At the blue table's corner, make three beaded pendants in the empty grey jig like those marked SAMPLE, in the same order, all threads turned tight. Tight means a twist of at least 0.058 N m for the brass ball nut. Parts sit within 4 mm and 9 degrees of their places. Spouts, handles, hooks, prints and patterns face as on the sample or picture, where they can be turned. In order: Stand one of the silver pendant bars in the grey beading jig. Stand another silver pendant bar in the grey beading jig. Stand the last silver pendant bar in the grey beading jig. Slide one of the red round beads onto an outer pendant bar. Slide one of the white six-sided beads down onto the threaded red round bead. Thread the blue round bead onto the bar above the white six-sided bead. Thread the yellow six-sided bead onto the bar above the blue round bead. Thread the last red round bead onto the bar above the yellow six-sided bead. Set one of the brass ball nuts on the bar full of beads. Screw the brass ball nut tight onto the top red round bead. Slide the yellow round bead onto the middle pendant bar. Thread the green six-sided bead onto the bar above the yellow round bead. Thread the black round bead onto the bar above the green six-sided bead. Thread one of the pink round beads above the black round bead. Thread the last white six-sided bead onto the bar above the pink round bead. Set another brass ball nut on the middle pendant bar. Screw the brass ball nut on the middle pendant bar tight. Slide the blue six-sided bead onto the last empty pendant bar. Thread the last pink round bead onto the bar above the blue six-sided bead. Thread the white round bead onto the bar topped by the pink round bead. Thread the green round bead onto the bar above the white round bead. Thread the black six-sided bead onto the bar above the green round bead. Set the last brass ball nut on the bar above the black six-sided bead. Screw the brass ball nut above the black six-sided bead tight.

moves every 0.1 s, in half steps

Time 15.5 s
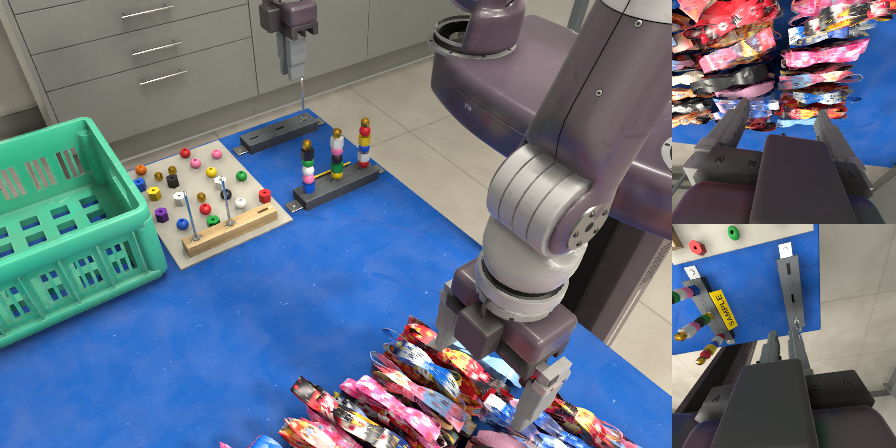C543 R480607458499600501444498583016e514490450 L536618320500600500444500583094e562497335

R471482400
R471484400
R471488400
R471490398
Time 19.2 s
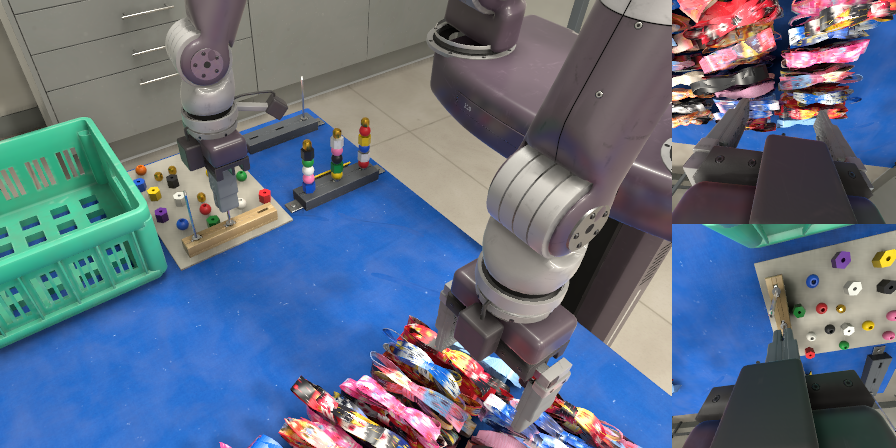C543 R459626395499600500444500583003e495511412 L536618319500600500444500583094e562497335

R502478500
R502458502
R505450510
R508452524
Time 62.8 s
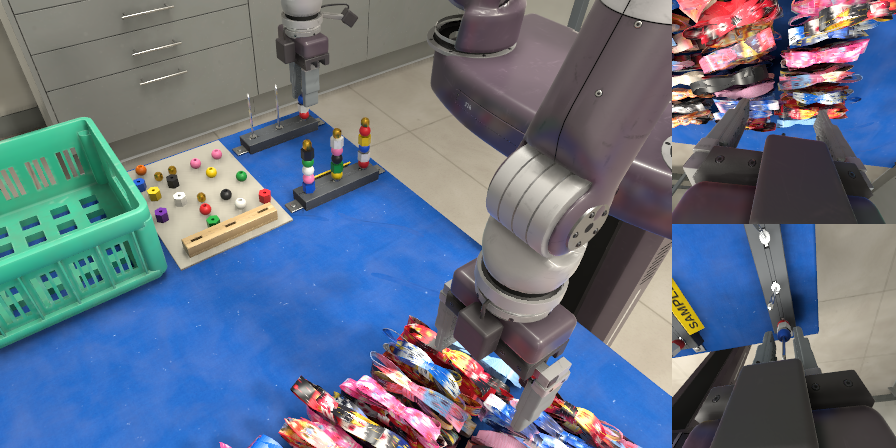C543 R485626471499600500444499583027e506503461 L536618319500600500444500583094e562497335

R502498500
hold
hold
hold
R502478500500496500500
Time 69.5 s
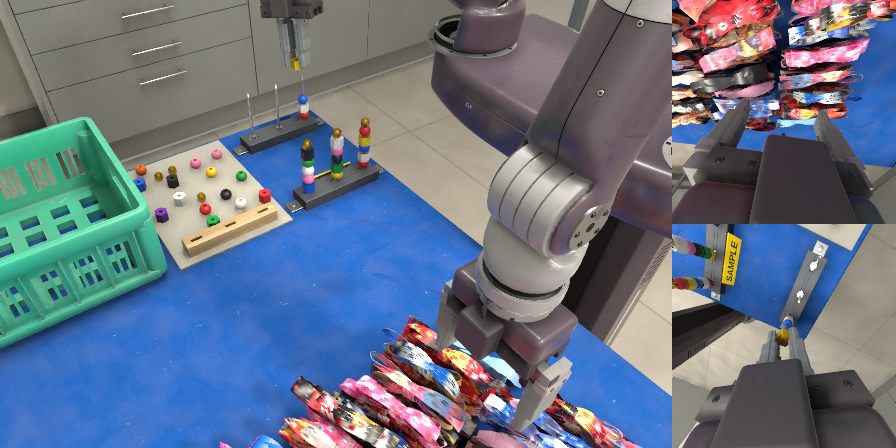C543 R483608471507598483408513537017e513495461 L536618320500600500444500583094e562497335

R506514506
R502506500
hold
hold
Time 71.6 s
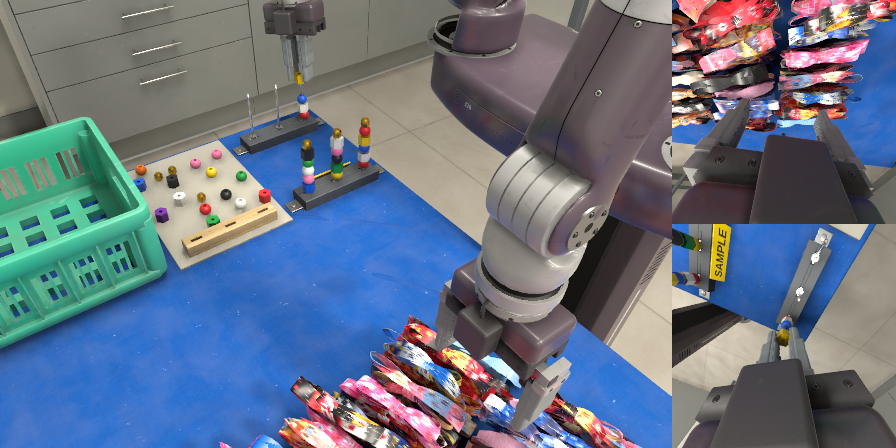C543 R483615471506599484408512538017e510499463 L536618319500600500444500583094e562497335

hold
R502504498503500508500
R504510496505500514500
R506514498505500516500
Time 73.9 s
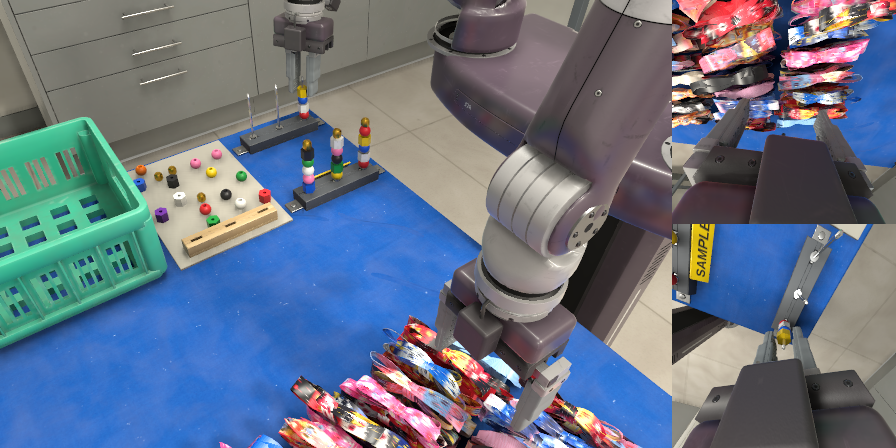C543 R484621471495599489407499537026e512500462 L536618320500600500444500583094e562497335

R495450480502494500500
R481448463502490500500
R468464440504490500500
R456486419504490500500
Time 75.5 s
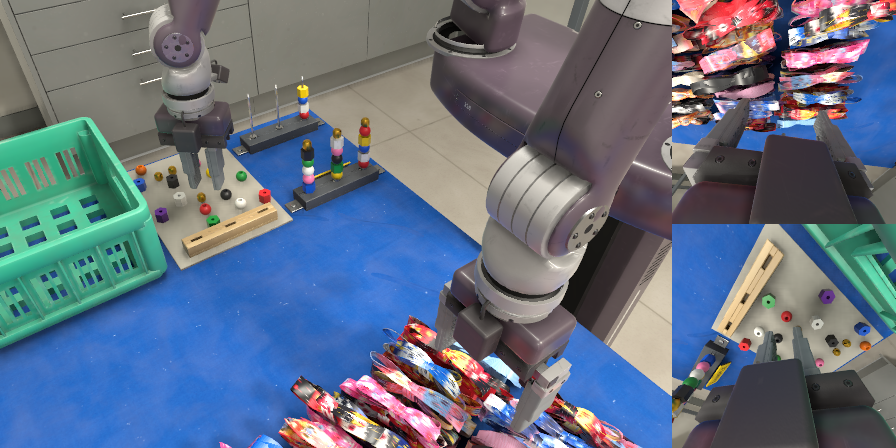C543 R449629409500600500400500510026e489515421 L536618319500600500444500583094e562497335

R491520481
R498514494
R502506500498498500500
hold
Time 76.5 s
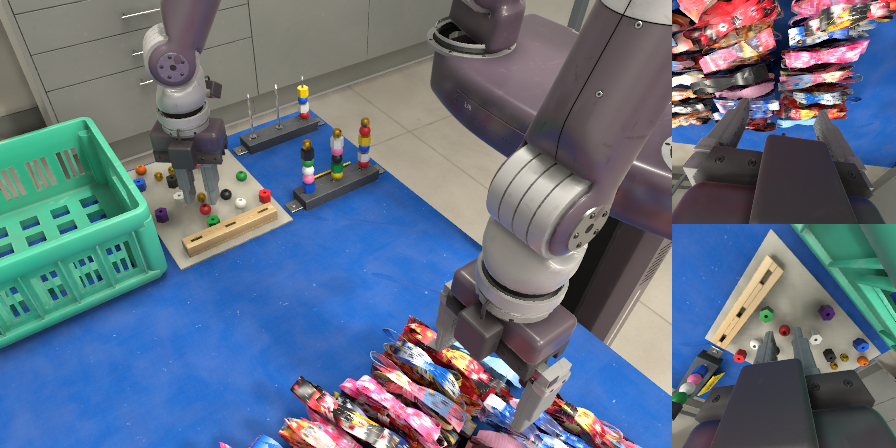C543 R447632406499600499400499506026e487519419 L536618319500600500444500583094e562497335

R500522502
R500524502
R502522502
R502516502
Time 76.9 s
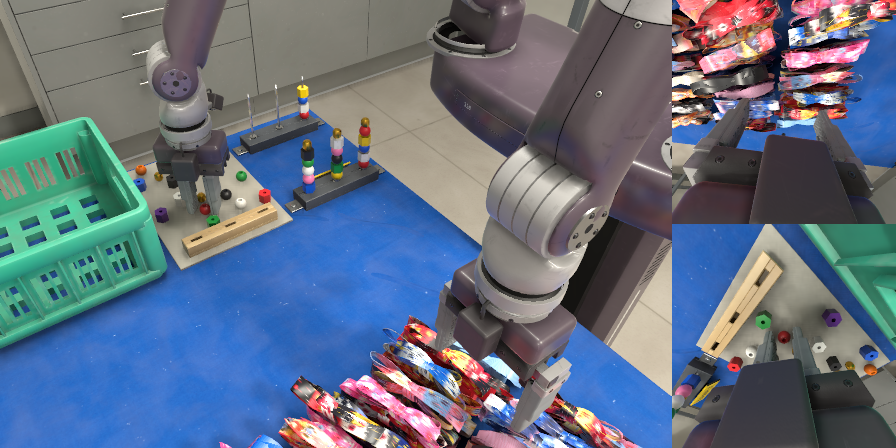C543 R447638407500600499400500506026e485523419 L536618319500600500444500583094e562497335

R502508500500500502500
hold
R502500500
hold
R502498500500500500474
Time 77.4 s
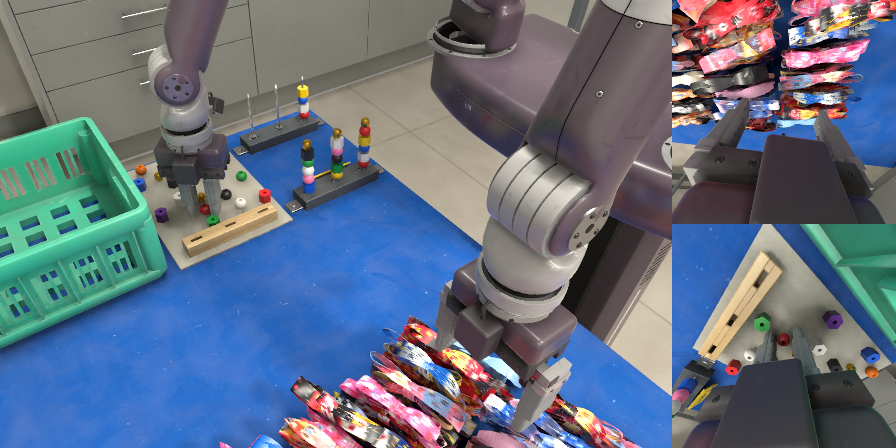C543 R447639407499600499400499506026e485524419 L536618319500600500444500583094e562497335

hold
hold
hold
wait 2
R507484510500506500500
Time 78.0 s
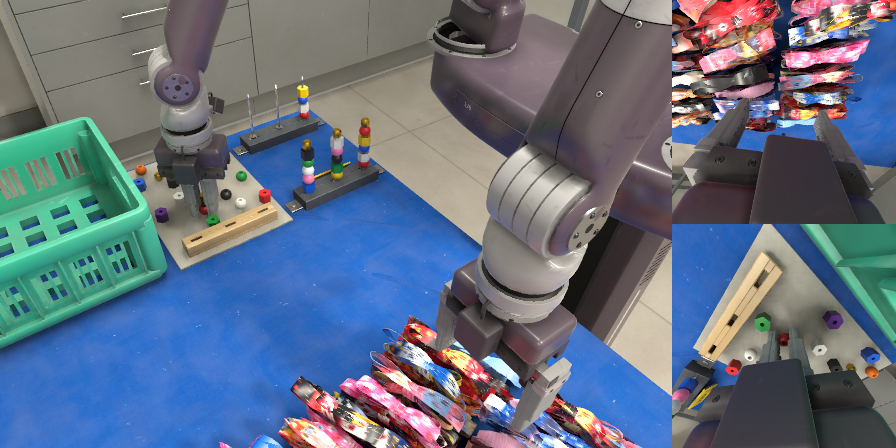C543 R447639406499600499400499506016e485524419 L536618319500600500444500583094e562497335

R514466521500512500500
R527450542500518500500
R541444565500524500500
R548444579500528498500
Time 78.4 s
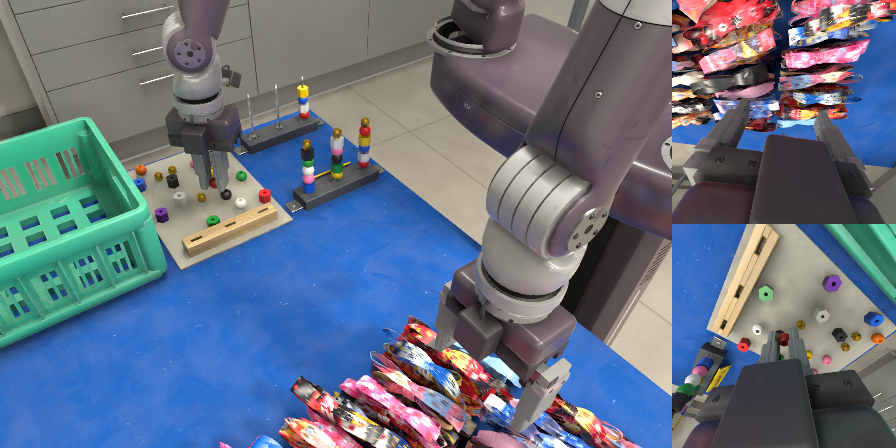C543 R452629415498600499402498519016e490514425 L536618319500600500444500583094e562497335

R550450585502528498500
R548454585502528498500
R550456587502528498500
R552460586502528498500
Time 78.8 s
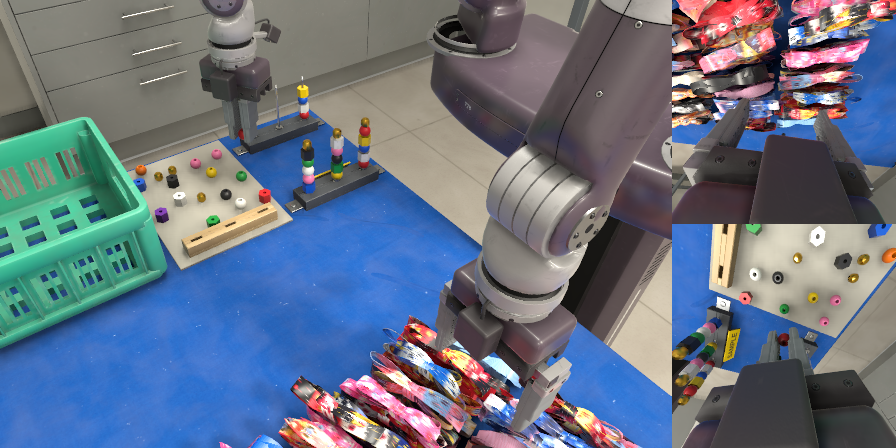C543 R463619434499600499408499540016e499502437 L536618319500600500444500583094e562497335

R554462588502528498500
R555464590502528498500
R553466590502530500500
R553470590502530500500
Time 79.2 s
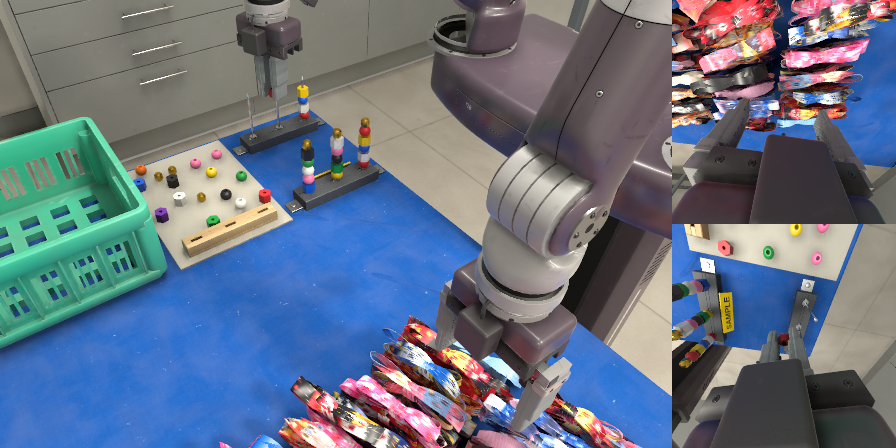C543 R474612454498600499419499559016e510494447 L536618319500600500444500583094e562497335

R552474586502528498500
R543484571502528498500
R530496552502526498500
R516504529502518498500
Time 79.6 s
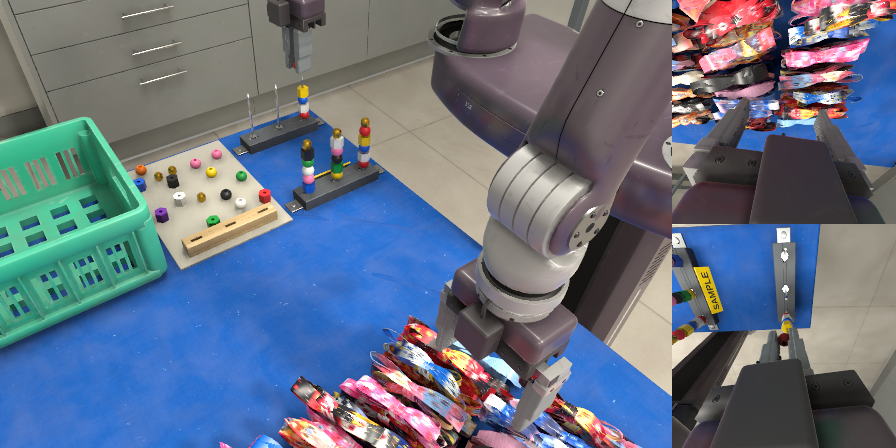C543 R483608469499600499433500575016e517492454 L536618320500600500444500583094e562497335

R507508510502510500500
R502506502
hold
hold
hold
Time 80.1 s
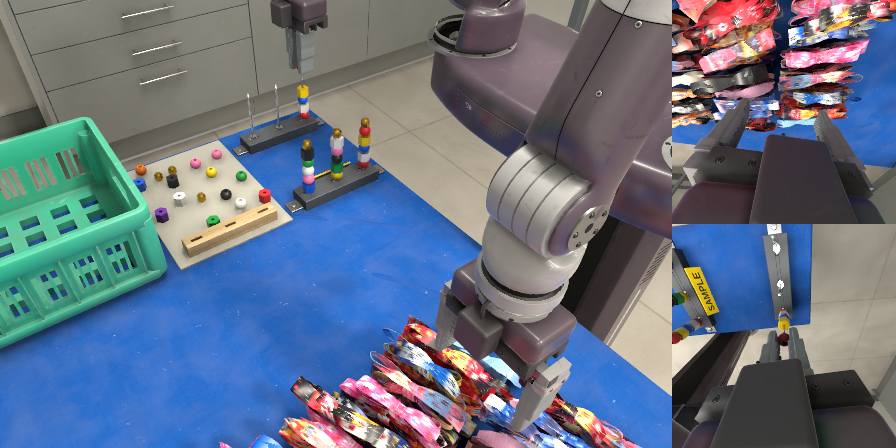C543 R484610471499600500437499578016e516493455 L536618319500600500444500583094e562497335

hold
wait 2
R502506500
R502516498
R502518498
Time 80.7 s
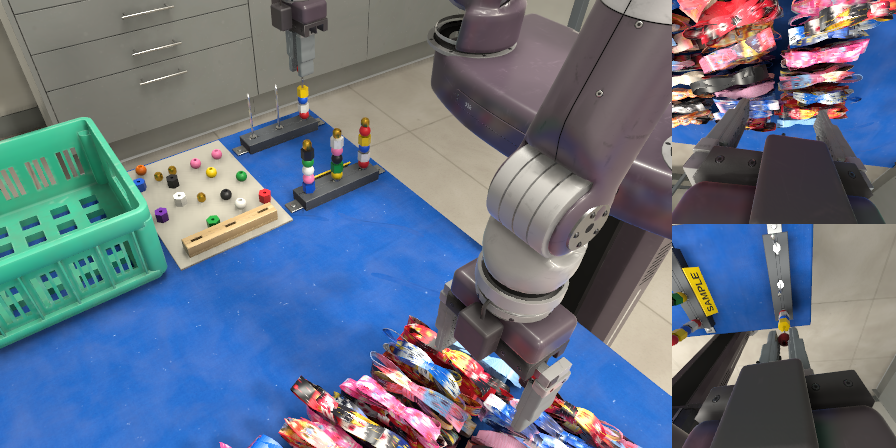C543 R484612470499600500437499578016e515494456 L536618319500600500444500583094e562497335

R502518500e481508509 Le502500500
R502518500
R502520500
R502516500
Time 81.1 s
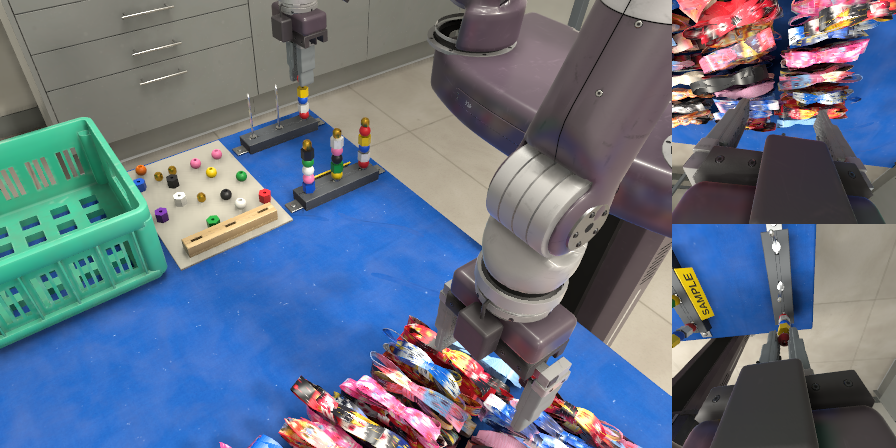C543 R484616470499600500437500578016e511496458 L536618320500600500444500583094e562497335

R502510500
R502504500
R502500500500500500510
hold
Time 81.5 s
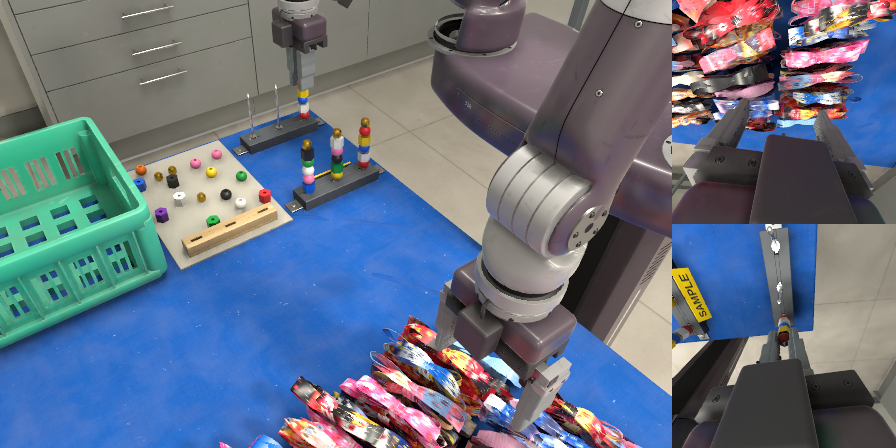C543 R484618470499600500437500578021e510497458 L536618319500600500444500583094e562497335

hold
hold
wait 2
R502482498500498500496
R494466494500494500500
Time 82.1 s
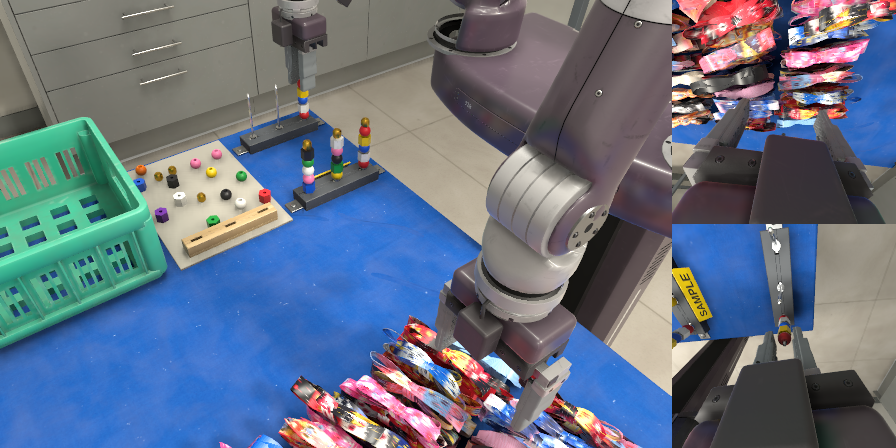C543 R483617470499600500436500577026e510496458 L536618320500600500444500583094e562497335

R470462478500490500500
R443468460500488500500
R424480447500486500500
R414492442498484502500
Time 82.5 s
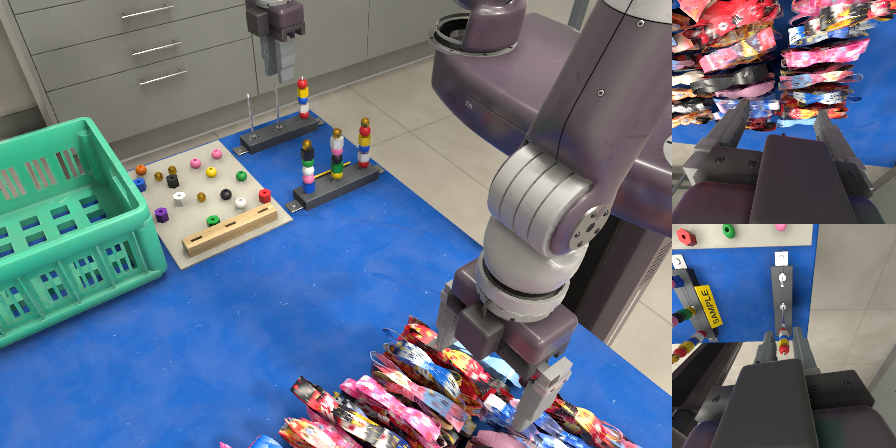C543 R472610463500600501430499571026e508495451 L536618319500600500444500583094e562497335

R414502440498484502500
R415510440498486502500
R413516440498486502500
R416522442498484502500
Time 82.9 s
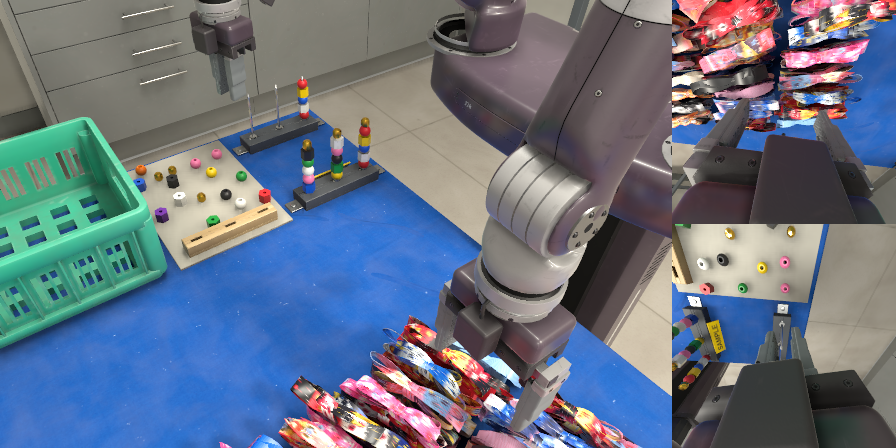C543 R453612449500600500422500563022e497501445 L536618319500600500444500583094e562497335

R418528444498484502500
R420538446500486502500
R426550449500486502500
R437558456498484502500
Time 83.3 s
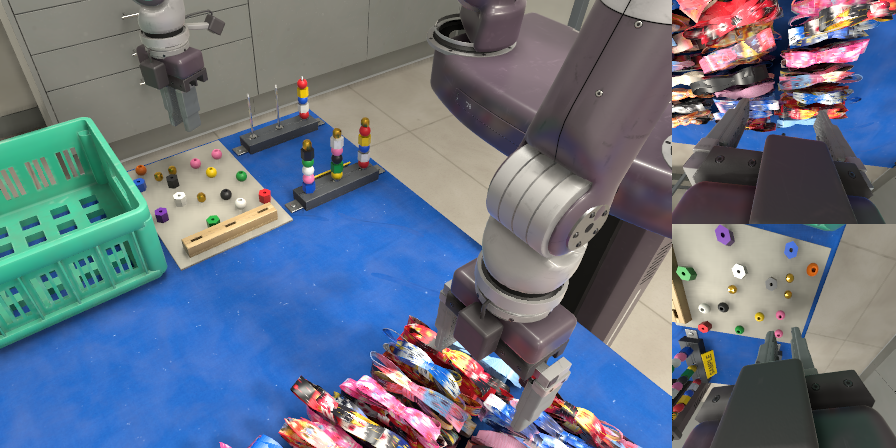C543 R435621437500600501415500553022e485515438 L536618319500600500444500583094e562497335

R460556471498484502500
R481548485498486504500
R494532496498490504500
R500518500
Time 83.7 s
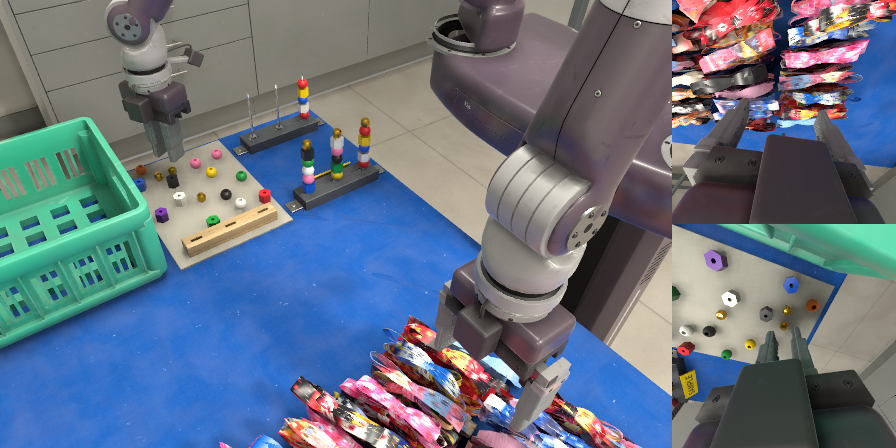C543 R428631433499600500410500544022e479525436 L536618319500600500444500583094e562497335

hold
R502500500500500500500
hold
hold
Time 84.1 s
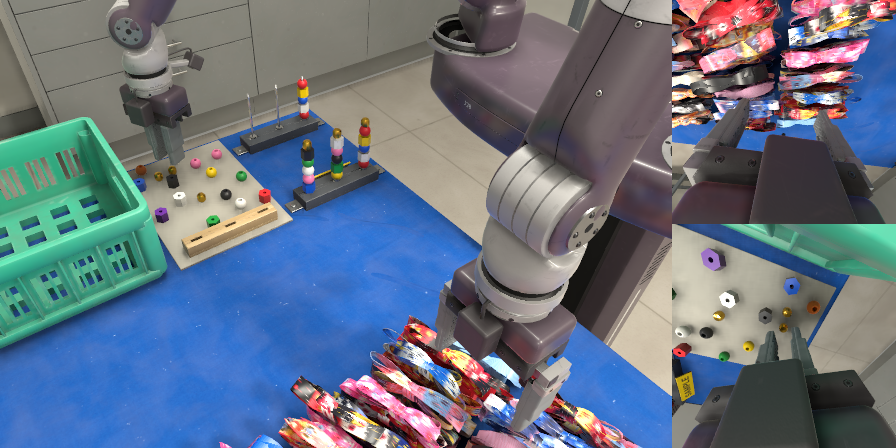C543 R428632433499600500410500544022e479526436 L536618319500600500444500583094e562497335

hold
R504498500
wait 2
R502508500
R502520500
R502524500
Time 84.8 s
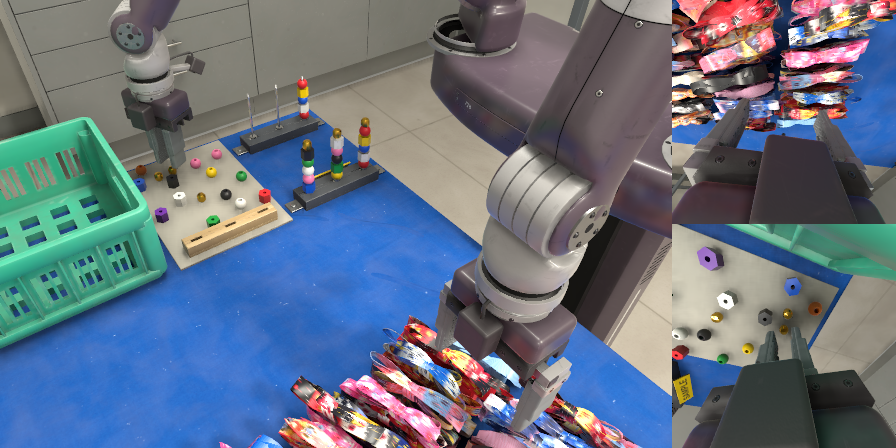C543 R428635433499600500410500544022e478528436 L536618319500600500444500583094e562497335

R504522500
R504516500
R502508500
R502502500
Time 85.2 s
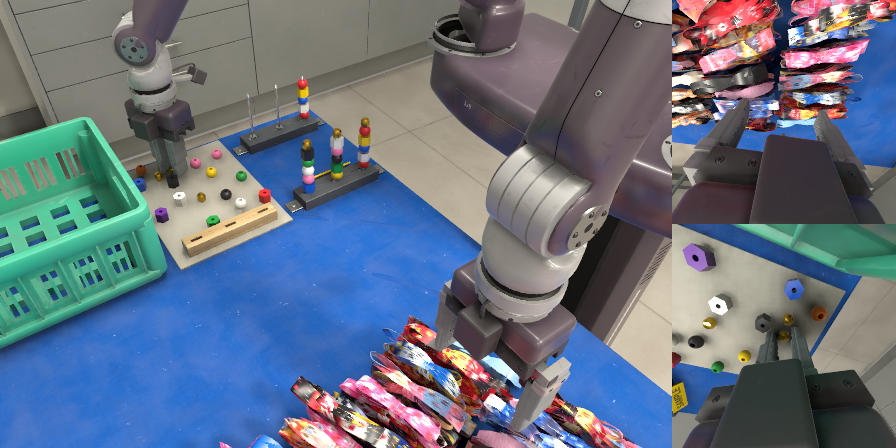C543 R429639433499600500410500544022e477531436 L536618319500600500444500583094e562497335

R502500500
R502498500500500502478
hold
hold
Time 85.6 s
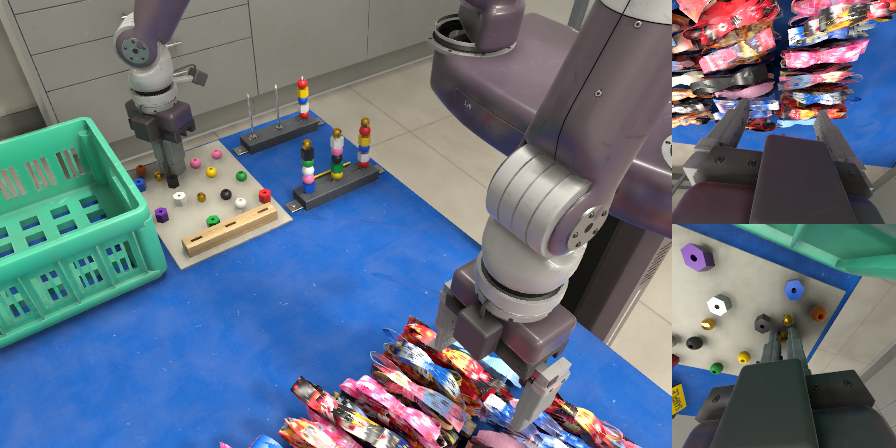C543 R429639433499600500410499544013e477531436 L536618319500600500444500583094e562497335

hold
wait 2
R507486512
R514474527500498500500
R530462550
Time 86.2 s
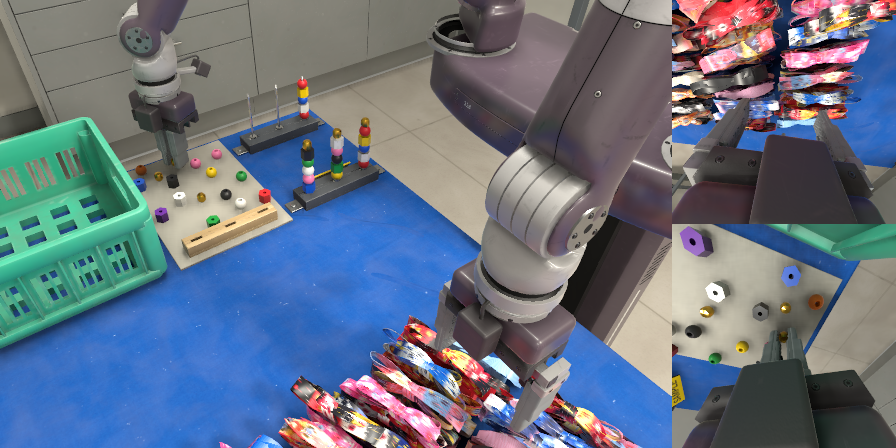C543 R430635438498600499410499543013e478528438 L536618319500600500444500583094e562497335

R543454567502498498500
R553450572502496498500
R561450572
R569454567500496498500
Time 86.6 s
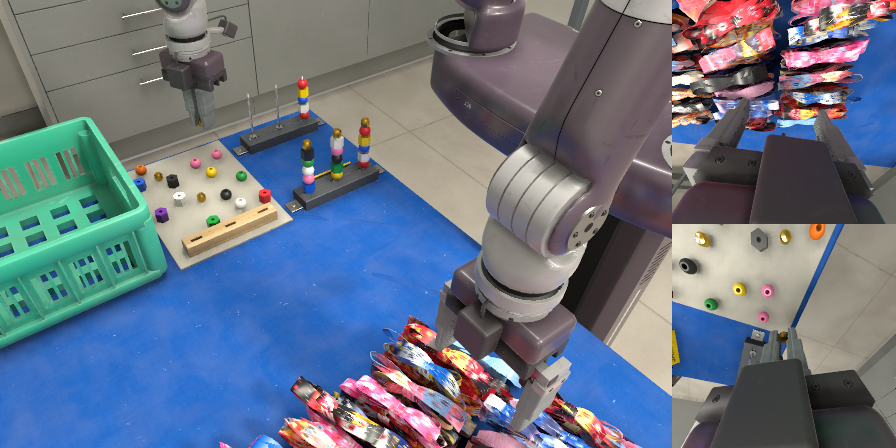C543 R442625453498600500409499541013e486516447 L536618320500600500444500583094e562497335

R573454561
R578456557502498498500
R584456550502496498500
R589458544
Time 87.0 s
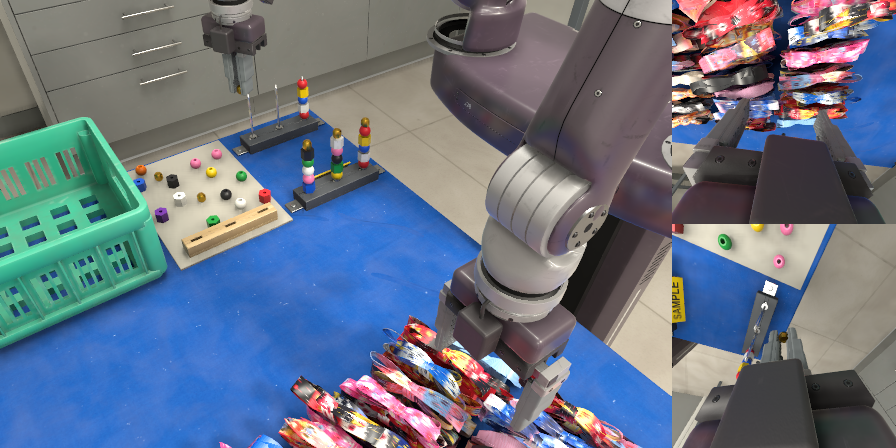C543 R459616465499600500408499539013e497504453 L536618320500600500444500583094e562497335

R593460537500496498500
R596466527
R594470519502498498500
R577482511502496498500
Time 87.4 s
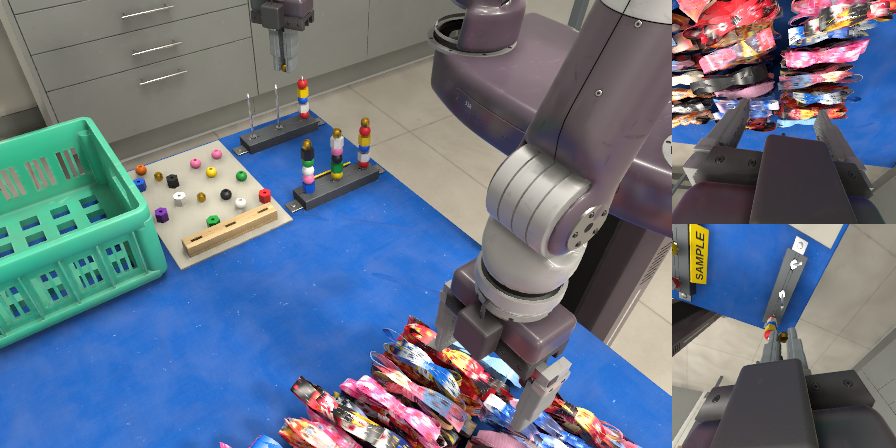C543 R479609471499600500407499537013e512494456 L536618320500600500444500583094e562498335

R556494504
R530504502
R510508501500498500500
R504506500
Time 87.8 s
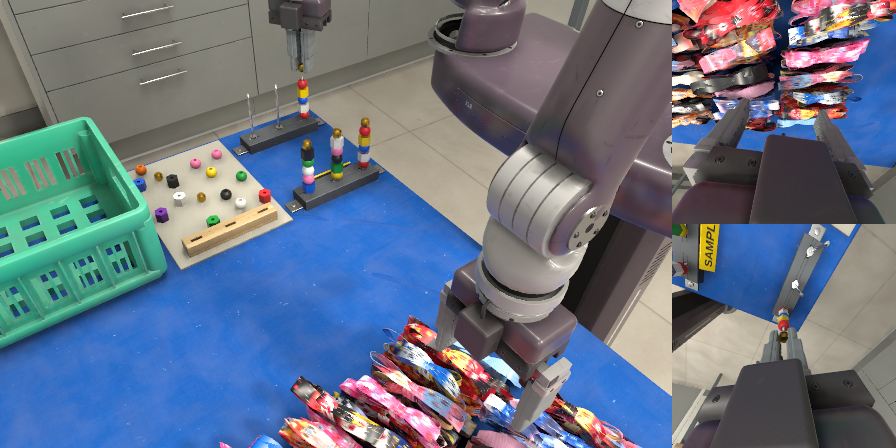C543 R484610472499600500406499535013e515492456 L536618319500600500444500583094e562497335

hold
hold
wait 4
R502500500
R502506500
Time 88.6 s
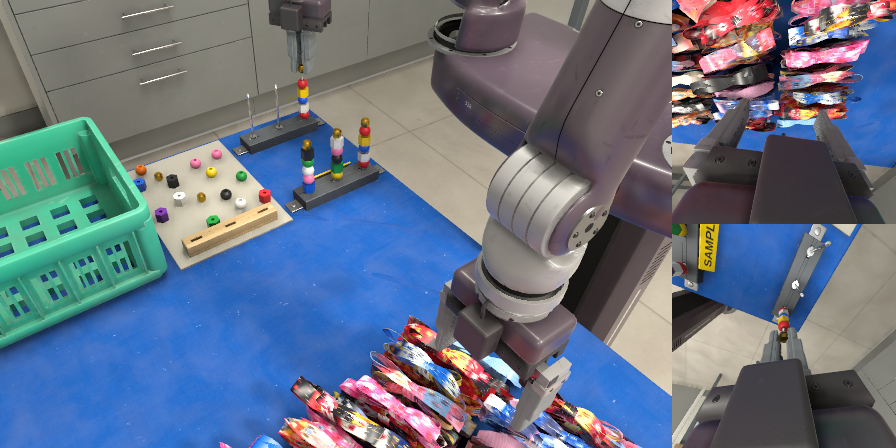C543 R484611471499600500406499535013e515493456 L536618319500600500444500583094e562497335

R500508500
R500508500
R502508500
R502506500
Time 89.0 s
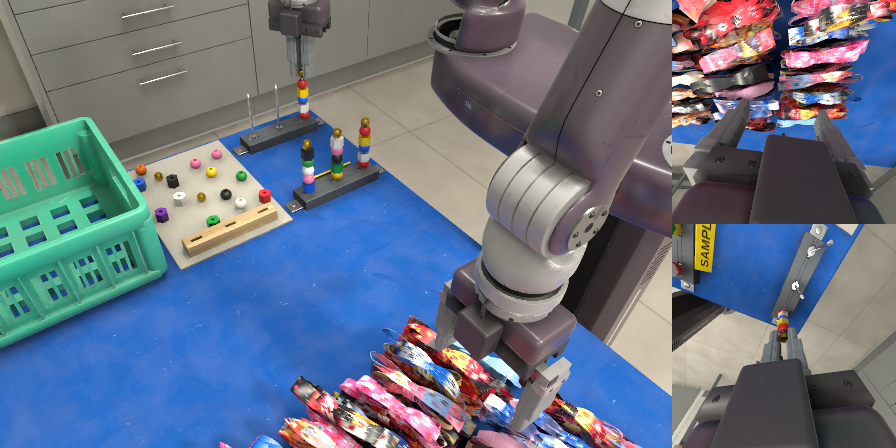C543 R484613472499600500406499535013e514494457 L536618319500600500444500583094e562497335

R502504500
R502504500
R502502500
R502498500
hold
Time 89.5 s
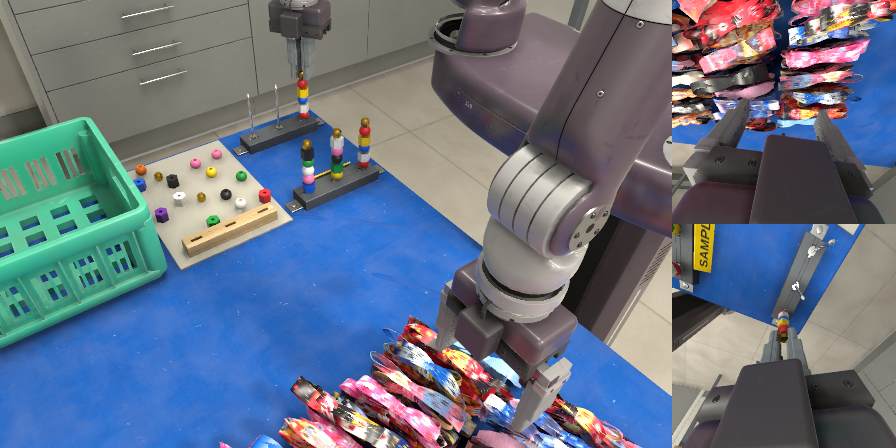C543 R484614471499600500406499535013e513495457 L536618319500600500444500583094e562498335

hold
hold
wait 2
R502498500500500500510
R502498500500500500507
